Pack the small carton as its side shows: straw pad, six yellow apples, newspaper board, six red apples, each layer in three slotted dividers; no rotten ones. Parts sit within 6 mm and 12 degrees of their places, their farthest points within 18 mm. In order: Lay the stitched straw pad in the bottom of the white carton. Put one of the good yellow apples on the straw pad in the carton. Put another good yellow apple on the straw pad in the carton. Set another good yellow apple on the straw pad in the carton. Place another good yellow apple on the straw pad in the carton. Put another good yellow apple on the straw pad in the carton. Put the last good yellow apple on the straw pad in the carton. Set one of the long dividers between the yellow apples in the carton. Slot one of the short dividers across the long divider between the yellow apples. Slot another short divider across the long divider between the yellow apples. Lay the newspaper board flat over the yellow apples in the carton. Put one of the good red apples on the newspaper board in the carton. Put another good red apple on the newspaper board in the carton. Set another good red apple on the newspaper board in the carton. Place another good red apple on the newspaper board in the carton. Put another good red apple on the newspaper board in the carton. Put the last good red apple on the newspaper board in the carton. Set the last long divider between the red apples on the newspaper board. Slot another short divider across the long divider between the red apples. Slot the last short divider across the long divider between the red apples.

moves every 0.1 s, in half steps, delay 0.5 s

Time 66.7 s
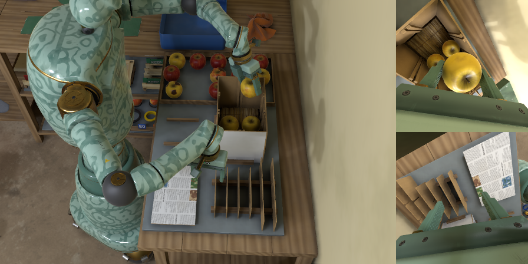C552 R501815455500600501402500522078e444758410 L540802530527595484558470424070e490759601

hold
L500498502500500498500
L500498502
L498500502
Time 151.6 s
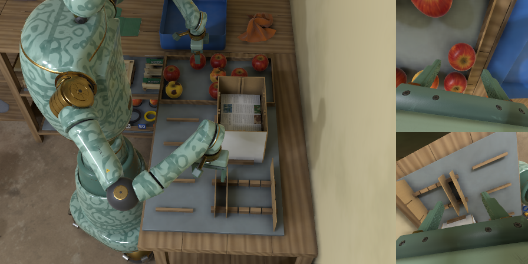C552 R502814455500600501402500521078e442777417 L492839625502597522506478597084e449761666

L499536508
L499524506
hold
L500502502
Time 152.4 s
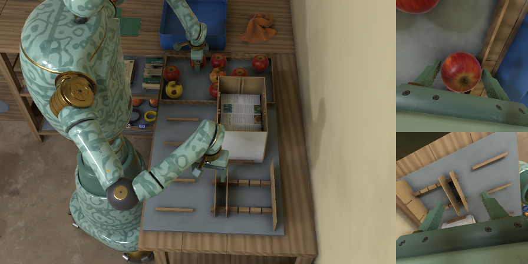C552 R502814455500600501402500521078e442777417 L491855629501597523506477597084e449768664

hold
hold
L500498498
L500486498
L500472496
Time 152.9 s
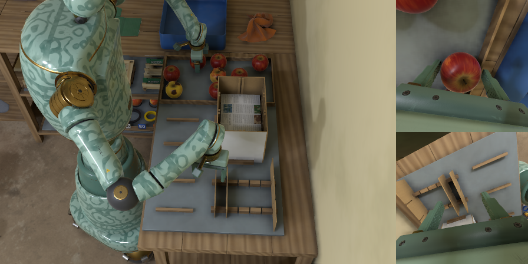C552 R502814455500600501402499521078e442777417 L491855629501597523506477597070e449768664

L506456477
L515442453
L521434434500502500500
L524430422e554480465
L524430418500502502500e560472458
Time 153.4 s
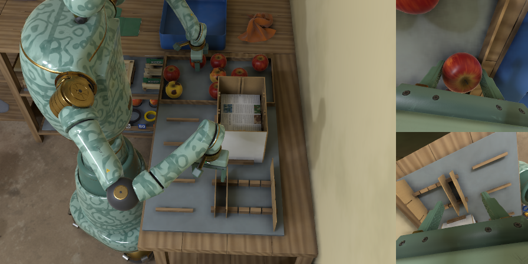C552 R502814455500600501402499521078e442777417 L491853629501597523506477597070e449767664

L524432420500502502500
L526432420500502500500
L524432422500502500500
L524430418
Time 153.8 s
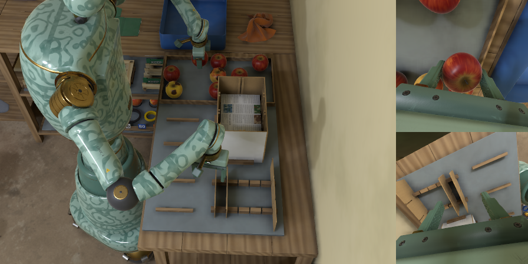C552 R502814455500600501402499521078e442777417 L495841617502597523507477597070e457763659

L526430418500502500500
L526432418
L524432418500502500500
L524436418
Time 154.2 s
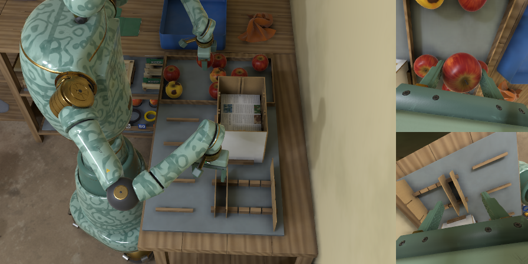C552 R502814455500600501402500521078e442777417 L501826600502597523508477597070e470756648

L526442416500502500500
L531452409498504500500
L532468405
L532492403500502498500e518510397
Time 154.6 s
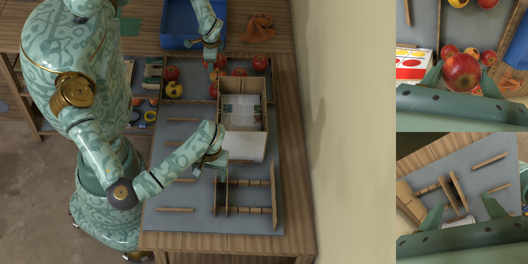C552 R502814455500600501402499521078e442777417 L507811581502597523509477597070e480746632

L532514403500502498500e512528395
L529528410
L524532422498502498500
R498498500 L518526443
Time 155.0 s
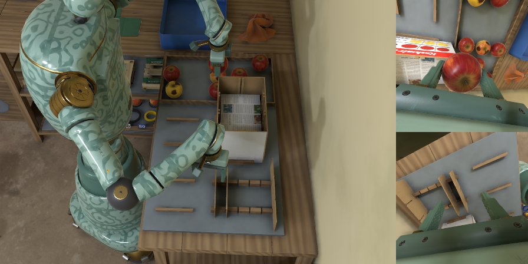C552 R502814455500600501402500521078e442777417 L514799562502597523511477597069e485739613

L511516467498502498500
L505508488
hold
L500498502
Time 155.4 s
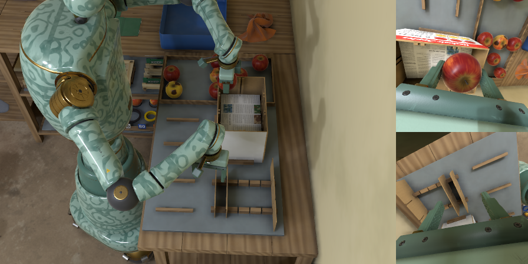C552 R502814454500600501402499521078e442777417 L521803541502597523512477596069e487745590

hold
L500500500
L502508500
L506520501
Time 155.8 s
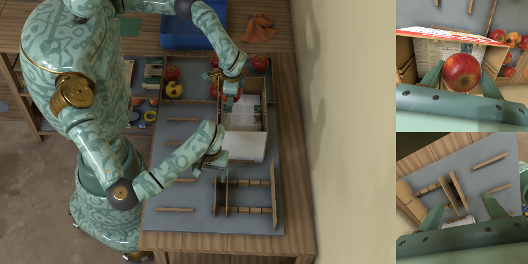C552 R502814454500600501402500521078e442777417 L523806535503597523513477596069e486747585

L510540501
L508560501
L498572500
L488572501500500500500
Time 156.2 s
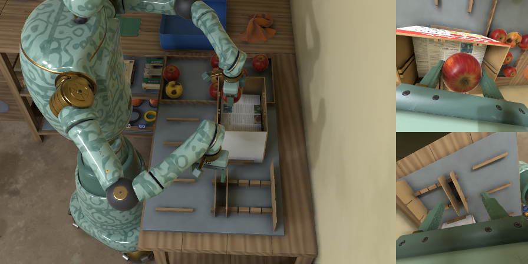C552 R502814454500600501402499521078e442777417 L523807535503597522513477597069e486748585

L484560500
L488542501
L494528501
L496520502
